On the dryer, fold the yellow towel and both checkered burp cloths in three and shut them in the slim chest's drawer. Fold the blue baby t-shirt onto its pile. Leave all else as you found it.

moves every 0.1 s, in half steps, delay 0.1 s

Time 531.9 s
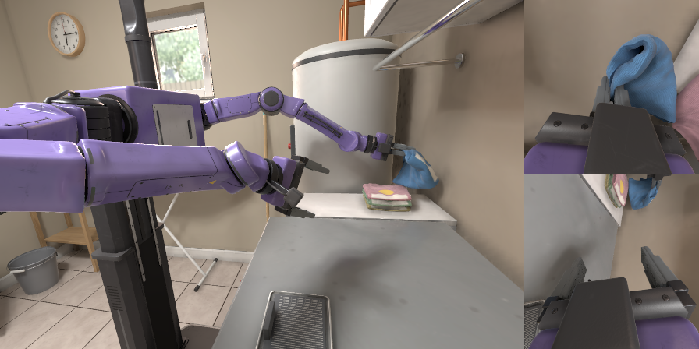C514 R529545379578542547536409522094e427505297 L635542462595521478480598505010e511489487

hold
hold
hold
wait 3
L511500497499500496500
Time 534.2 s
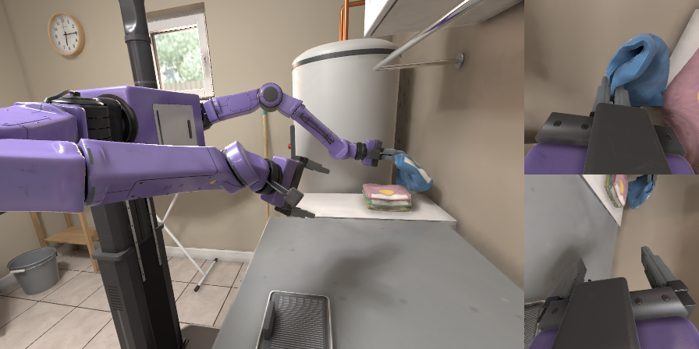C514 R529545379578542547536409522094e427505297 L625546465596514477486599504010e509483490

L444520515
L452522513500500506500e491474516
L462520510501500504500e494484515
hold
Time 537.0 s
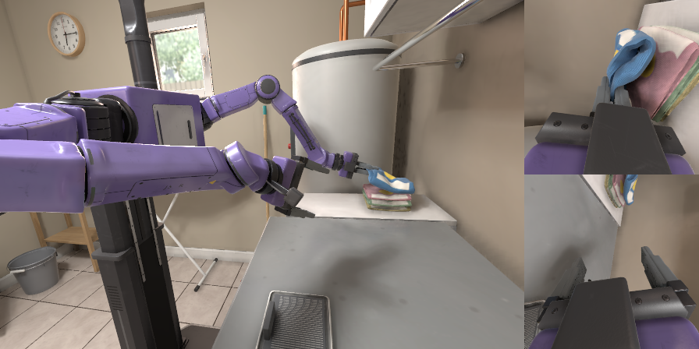C514 R529545379578542547536409522094e427505297 L606561469594527478474596506010e508478494

L487546502503500511500e505518504
L494546500503500511500
L498544501503500511500
L500542500503500511500
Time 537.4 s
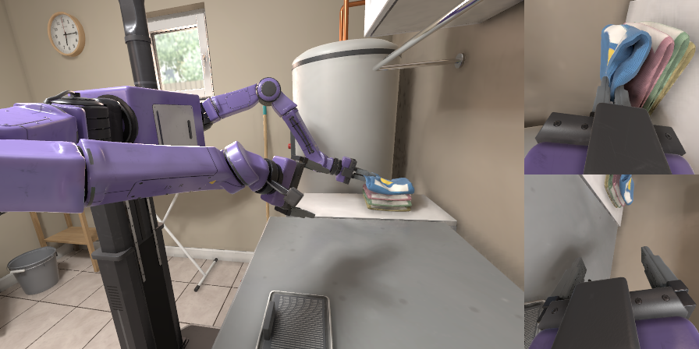C514 R529545379578542547536409522094e427505297 L604569469592533479468594508010e509481494

L500534500502500509500
hold
hold
L500504500
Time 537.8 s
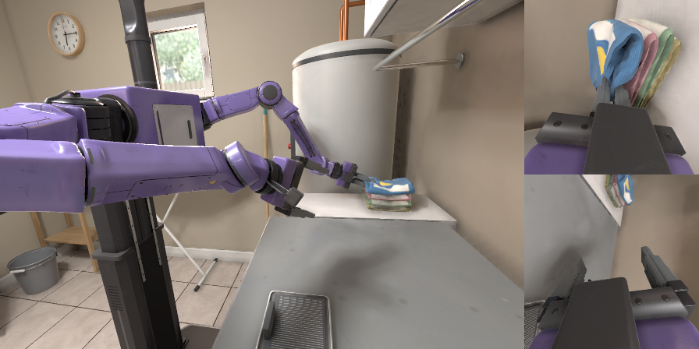C514 R529545379578542547536409522094e427505297 L604573470591537479464593508010e509483493

hold
hold
hold
L502500501501500502504
L502498499501500504511
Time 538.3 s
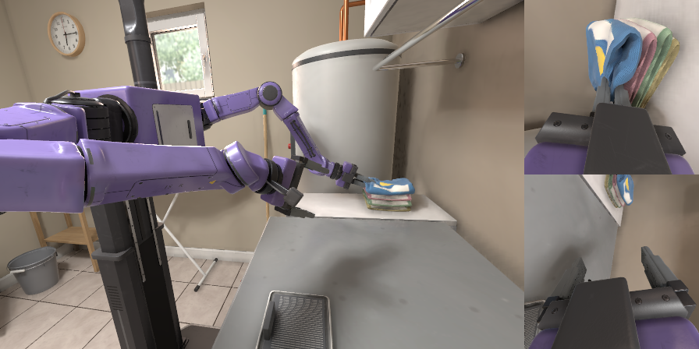C514 R529545379578542547536409522094e427505297 L604573469591537479464593509014e509483493

L504498499502500507500
L506498500503500511505
L506496500504500516500
L506496500505500520504
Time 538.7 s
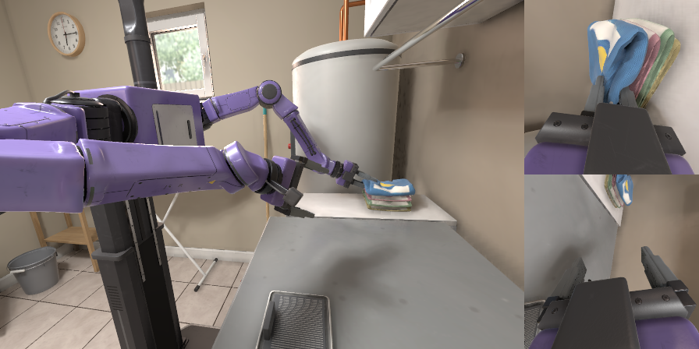C514 R529545379578542547536409522094e427505297 L605573469589541479460591510026e509482493

L504494499505500524500
L502496499506500529504
L500498500508500531500
L498498501508500531503
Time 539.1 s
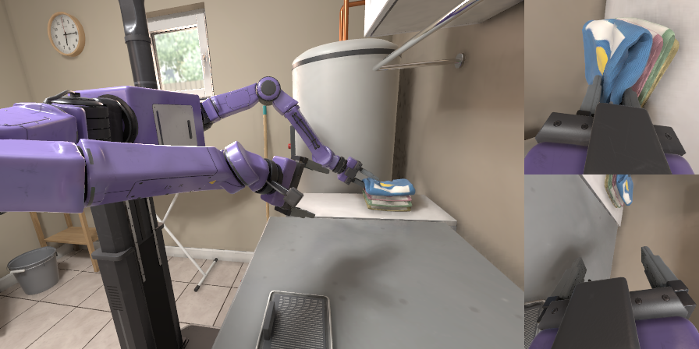C514 R529545379578542547536409522094e427505297 L605572469582554481448584512033e508478493

L491500502509500532500
L487500502508500531500
L487500502506500529500
L487502502506500523500
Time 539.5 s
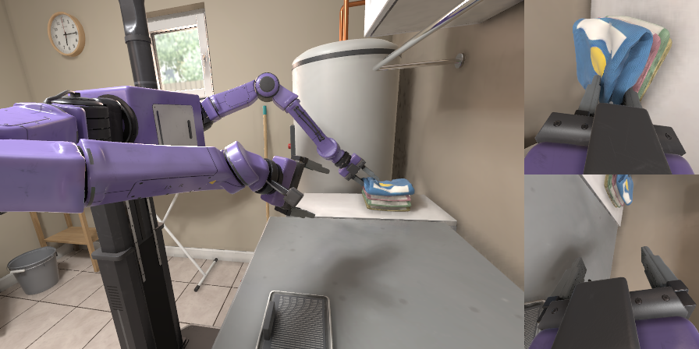C514 R529545379578542547536409522094e427505297 L604572469572567483435574515036e507475491

L491502504504500516500
hold
L498500501501500504503
hold
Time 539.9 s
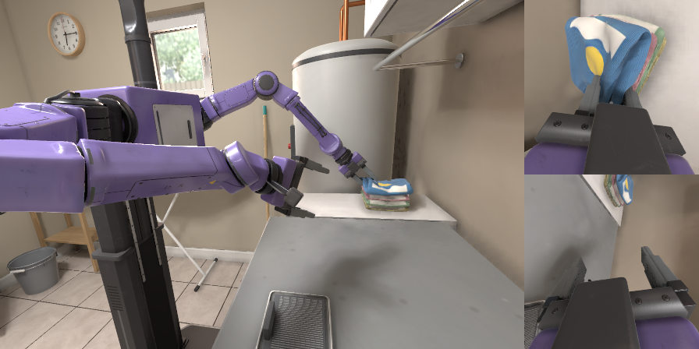C514 R529545379578542547536409522094e427505297 L603572470568572484430570517036e507474491

L500500500
L500502500500500500497
hold
hold
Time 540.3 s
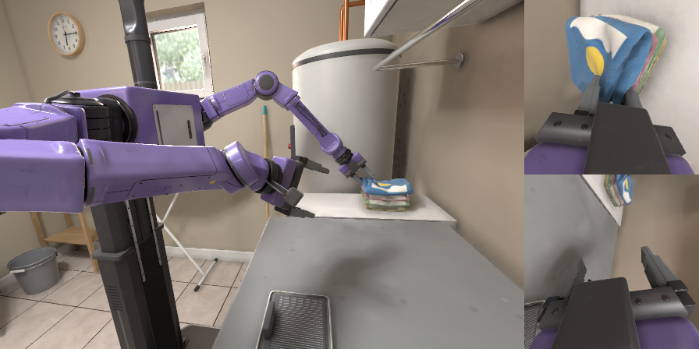C514 R529545379578542547536409522094e427505297 L603572470568572484430569517036e507474491

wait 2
L500500500501500502500
L500502500502500507504
L498502501504500514500
L493504502505500520500
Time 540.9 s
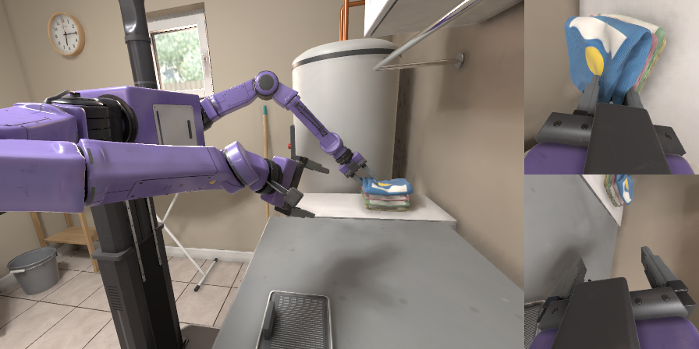C514 R529545379578542547536409522094e427505297 L603573470565575485427567517039e507474490

L493506502505500524500
L493504502505500524505
L491506502507500527500
L491506502507500527504
